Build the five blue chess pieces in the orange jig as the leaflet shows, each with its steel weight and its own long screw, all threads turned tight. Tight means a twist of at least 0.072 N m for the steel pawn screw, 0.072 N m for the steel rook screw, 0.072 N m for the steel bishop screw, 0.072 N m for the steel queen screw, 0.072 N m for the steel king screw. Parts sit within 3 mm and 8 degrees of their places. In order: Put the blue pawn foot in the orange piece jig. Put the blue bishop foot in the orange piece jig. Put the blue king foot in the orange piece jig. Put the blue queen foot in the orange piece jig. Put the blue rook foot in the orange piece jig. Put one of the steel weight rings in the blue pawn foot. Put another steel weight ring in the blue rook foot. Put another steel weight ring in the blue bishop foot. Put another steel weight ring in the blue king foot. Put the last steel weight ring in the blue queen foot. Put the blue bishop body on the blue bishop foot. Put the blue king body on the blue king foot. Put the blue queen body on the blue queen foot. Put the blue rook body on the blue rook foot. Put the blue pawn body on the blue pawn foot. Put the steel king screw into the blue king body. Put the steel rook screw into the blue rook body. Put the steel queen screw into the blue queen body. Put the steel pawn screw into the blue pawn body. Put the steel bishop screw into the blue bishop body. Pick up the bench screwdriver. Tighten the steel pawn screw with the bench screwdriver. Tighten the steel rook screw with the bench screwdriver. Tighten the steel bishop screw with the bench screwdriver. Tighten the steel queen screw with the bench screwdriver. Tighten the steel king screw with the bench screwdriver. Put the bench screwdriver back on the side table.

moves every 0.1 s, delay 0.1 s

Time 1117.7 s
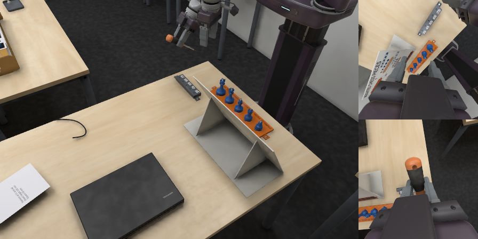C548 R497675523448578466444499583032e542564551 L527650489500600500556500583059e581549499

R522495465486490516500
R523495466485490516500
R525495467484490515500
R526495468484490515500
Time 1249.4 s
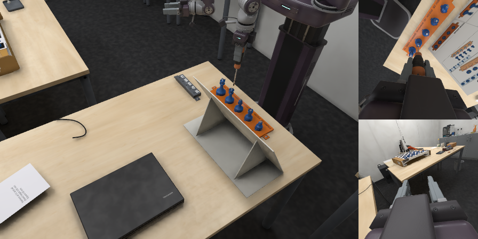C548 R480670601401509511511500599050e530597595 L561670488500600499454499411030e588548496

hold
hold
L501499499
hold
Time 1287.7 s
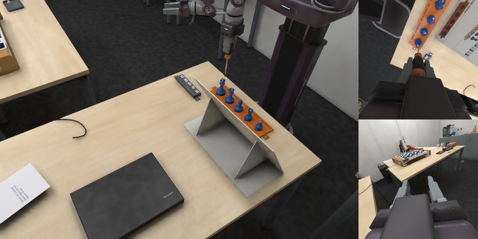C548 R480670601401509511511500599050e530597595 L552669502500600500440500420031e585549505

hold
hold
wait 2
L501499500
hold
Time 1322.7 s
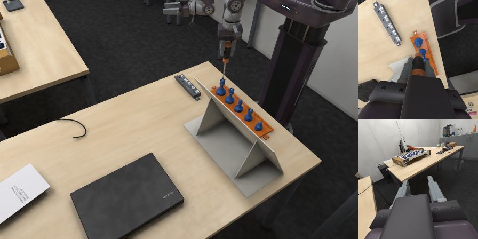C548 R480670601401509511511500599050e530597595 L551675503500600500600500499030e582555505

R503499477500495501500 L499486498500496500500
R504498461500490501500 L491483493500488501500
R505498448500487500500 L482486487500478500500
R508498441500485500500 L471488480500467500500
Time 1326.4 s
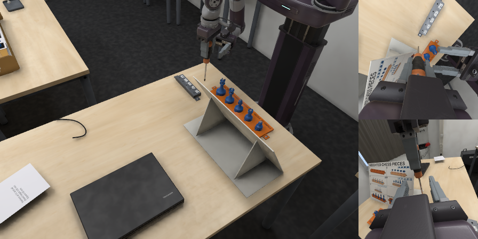C548 R535670500444506417417500556056e561600537 L527664488500600501563499578030e577558497

R493496488
R490495483
R489496482
R490498483
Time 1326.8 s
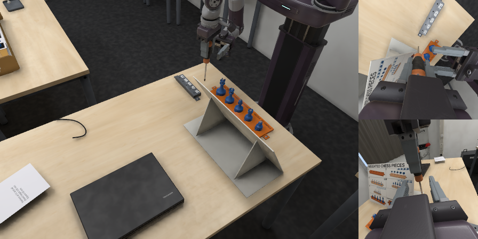C548 R531669494444506417417500556056e560597535 L527664488500600501563499578030e577558497

R491500485
R492500487
R493499489
R496499494
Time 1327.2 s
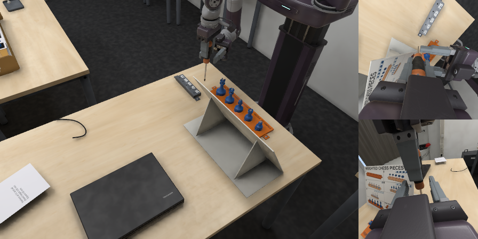C548 R527669488444506417417500556056e559597534 L527664487500600501563499578030e577558497

hold
hold
R502499501500500500460
R501499501500500500460
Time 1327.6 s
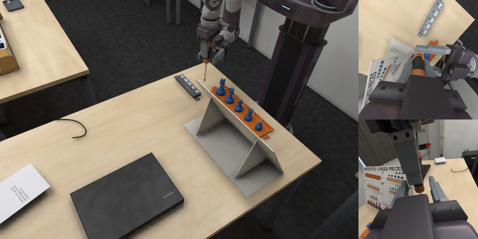C548 R526669487444506417417500556055e559597534 L527664488500600501563499578030e577558497

R501499500500500500460
hold
hold
hold
L501499501500500500520
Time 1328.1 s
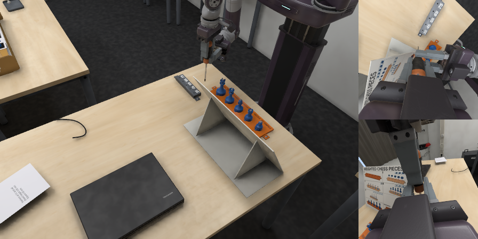C548 R526669487444506418417500556028e559597534 L528664487500600501563499578030e577558497

hold
hold
R501499501
hold
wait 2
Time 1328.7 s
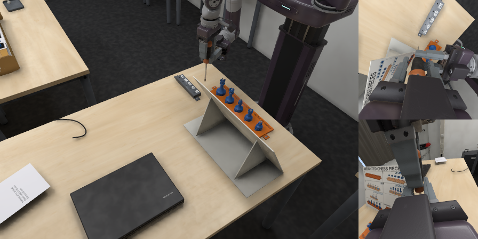C548 R526669487444506417417500556028e559597534 L528664488500600501563499578050e577558497

L501489500
L501477500
L501462501
R501499501501500500500 L502455500
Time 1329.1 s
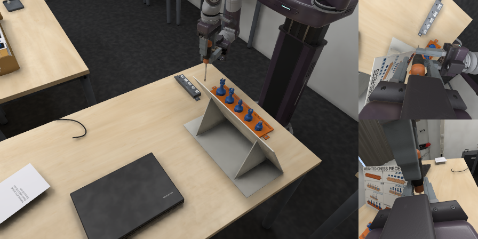C548 R526669487444506417417501556028e559597534 L527656487500600501563499578050e580553498

R501500501505500498500 L506462496
R502502502509500495500 L513477489
R502504502514500490500 L523491478
R502505502519500487500 L533500468
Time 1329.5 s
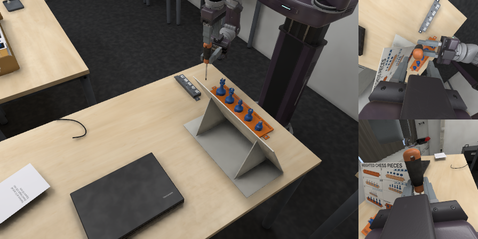C548 R526670488445520419417500556028e559590534 L532645483500600501563500578050e586545496

R503505503522500486500 L541504462
R504504505522500486500 L543504461
R505504506522500486500 L541505462
R504504506522500485500 L537504466
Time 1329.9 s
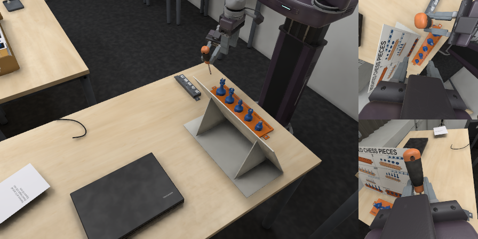C548 R528673489453554430417500556028e559573535 L549647466500600501563499578050e595541487

R504504506522500485500 L527503475
R504503507522500486500 L517502485
R505503508522500486500 L508500493
R504502507522500486500 L503499498
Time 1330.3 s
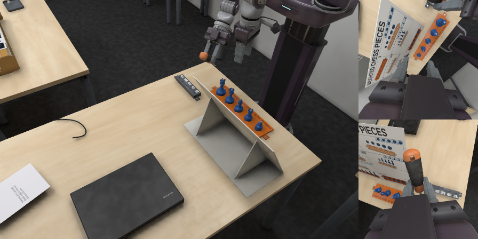C548 R529675492467581452417500556028e560561536 L557648459500600501563499578050e598540483

R504501507520500487500
R504500505517500488500e494493492 Le499502500
R504500505516500489500
R504501507518501488500
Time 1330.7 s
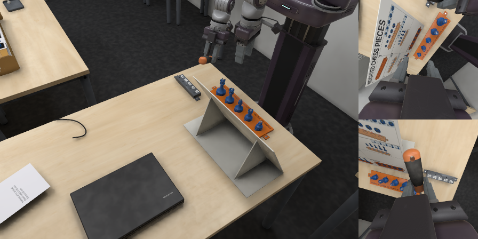C548 R531676494484596475417500556028e558558534 L557648458500600500563499578050e599540483

R505502510519504488500
R505505514516512489500
R504510518511522491500
R503516524505535495500
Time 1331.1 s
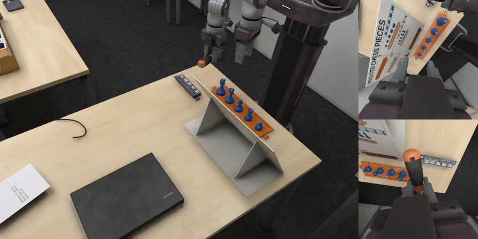C548 R533678499498600499428500569028e555562531 L557648458500600500563499578050e599540483

R502521529501545498500
R502523532500549500500
R502522531500549500500
R502521530500549501500
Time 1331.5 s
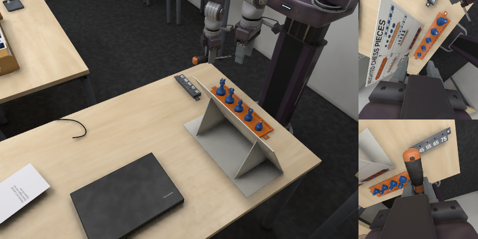C548 R533688511500600500487500599028e551567533 L557648458500600500563499578050e599540483

R503522531500549501500
R503522531500549500500
R502522531500549500500
R502522530500550501500
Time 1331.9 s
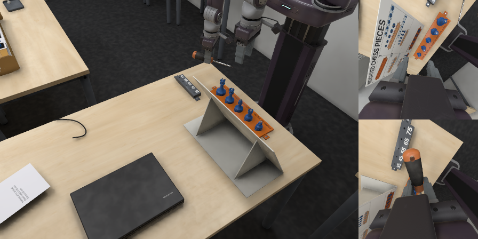C548 R534698524501600500556499583028e546573537 L557648458500600500563499578050e599540483

R502522531500549501500
R502522531500550500500
R502522530500549500500
R503523531500549500500
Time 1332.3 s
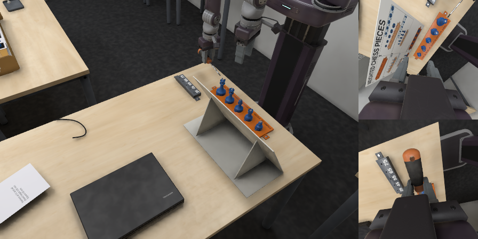C548 R535708537501600501597499524028e542581542 L557648458500600500563499578050e599540483

R503522530500547501500
R503523527500542501500
R502523521500533501500
R502520512500519500500
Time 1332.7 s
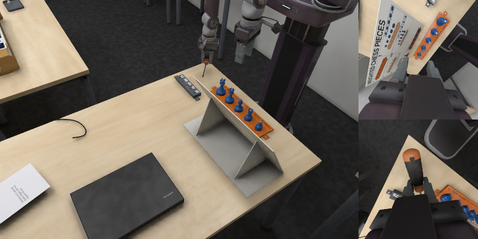C548 R535718547501600500593500464028e543591552 L557648459500600500563500578050e599540483

R501513504500507500500e455513471 Le499502500
R501506501
hold
hold
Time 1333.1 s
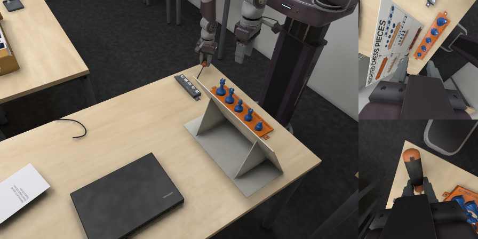C548 R535722549501600501591500459028e532595545 L557648458500600500563500578050e599540483

hold
hold
hold
hold
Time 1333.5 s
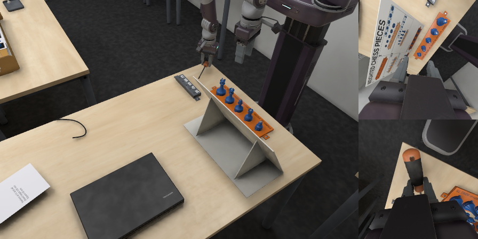C548 R536722549501600500591500459028e531595545 L557648459500600500563500578050e599540483

L500500500
R500499500
R500499500
hold
hold
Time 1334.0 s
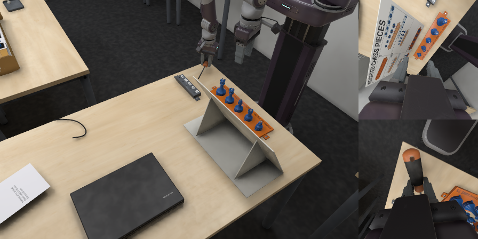C548 R535722548501600500591500459028e531595545 L557648458500600500563499578050e599540483

hold
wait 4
R502499501
hold
hold
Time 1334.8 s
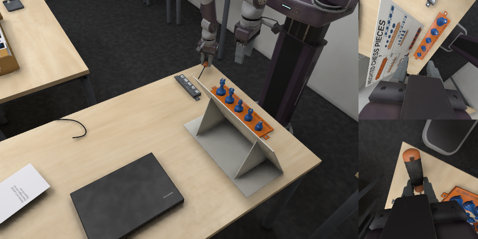C548 R536722548501600500591500459028e531595545 L557648458500600500563499578050e599540483

hold
R499505498
R497511495500501500500
R496516493
R496516493499501501500
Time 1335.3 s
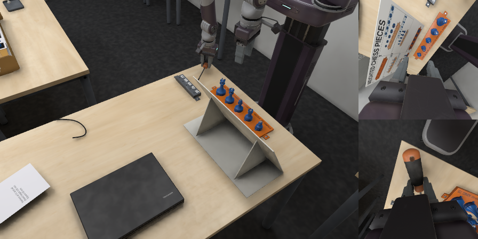C548 R535725547501600501591499458028e532599544 L557648458500600500563500578050e599540483

R498513495
R500509498
R501507500
R500506500500500500500
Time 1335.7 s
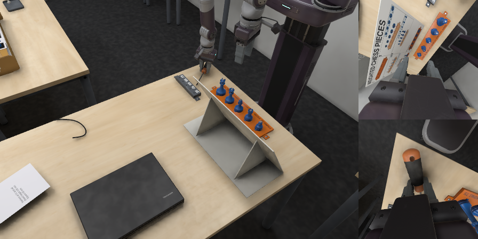C548 R534731545500600500591500458028e533604544 L557648458500600500563500578050e599540483

hold
hold
hold
R501499500500500500520
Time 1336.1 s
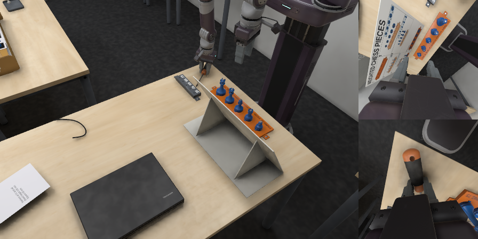C548 R534732545500600500591500457028e533605544 L557648458500600500563499578050e599540483

hold
hold
hold
hold
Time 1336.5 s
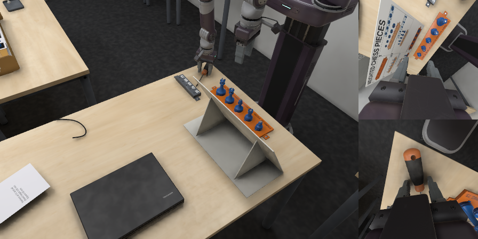C548 R534732545500600500591500458048e533605544 L557648458500600500563499578050e599540483

hold
R501490501
R501480501
R500465500
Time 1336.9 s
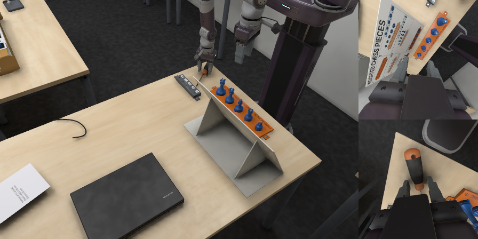C548 R534728545500600500591500457048e532601544 L557648458500600500563499578050e599540483

R500455500
R501452500
R502457501
R501468501
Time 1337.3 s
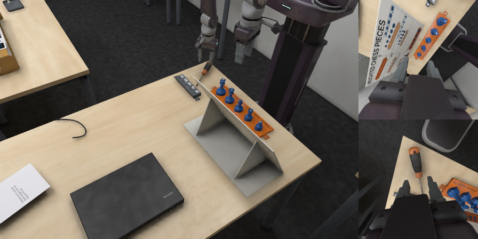C548 R534710545500600500591500457048e533583544 L557648458500600500563499578050e599540483

R500480501
R501491501
hold
R501499500
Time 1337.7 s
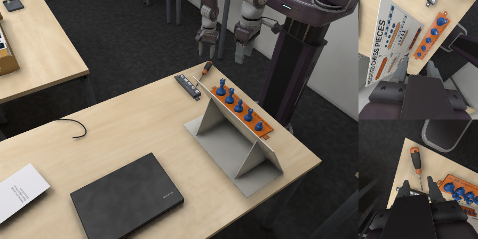C548 R534705545500600500591500457048e534578545 L557648458500600500563499578050e599540483

hold
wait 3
R500499501
hold
hold
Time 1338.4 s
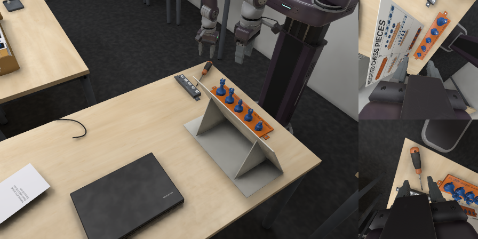C548 R534705545500600500591500458048e534578545 L557648458500600500563499578050e599540483

hold
hold
hold
hold
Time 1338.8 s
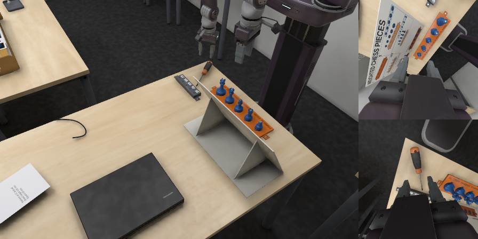C548 R534705545500600500591500457048e534578545 L557648458500600500563499578050e599540483

hold
hold
hold
hold
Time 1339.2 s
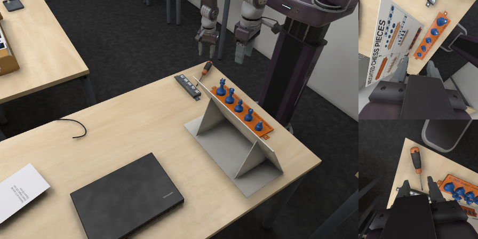C548 R534705545500600500591500457048e534578545 L557648458500600500563499578050e599540483

done
